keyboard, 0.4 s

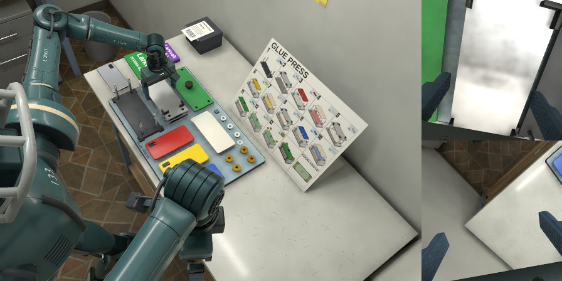R -4 617 195, 0 100 0, -7 0 100, 110. L -142 988 859, 0 100 0, -83 0 -56, 96. Base. Camera 1054, 3 84 55, 100 -4 0

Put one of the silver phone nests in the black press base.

L> x14
